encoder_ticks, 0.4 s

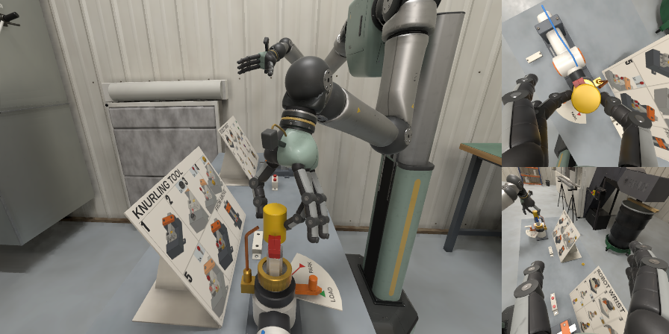R joints 21 48 -2 129 -66 2 149, 506 -120 505, 42 83 -37, 91 -37 21, 126, tips 0 -75 145, 23 74 147, 0 74 147, -23 74 147. L joints 3 14 41 108 14 -96 93, 406 637 254, 22 34 -91, 85 -53 0, 38, tips 0 29 145, 23 -78 145, 0 -26 146, -23 -78 145. Torso joints 918. Base. Camera 405 993 475, 11 -93 -35, -99 -11 -3
2287,2595,2031,3517,1294,2074,3743,126,0,-75,145,23,74,147,0,74,147,-23,74,147,2080,2203,2517,3274,2211,956,3106,38,0,29,145,23,-78,145,0,-26,146,-23,-78,145,918,0,0,2048

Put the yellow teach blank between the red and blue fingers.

2287,2596,2031,3517,1293,2074,3744,126,0,-75,145,23,74,147,0,74,147,-23,74,147,2080,2203,2518,3274,2211,956,3106,53,0,37,145,23,-94,135,0,-34,146,-23,-94,135,918,0,0,2048
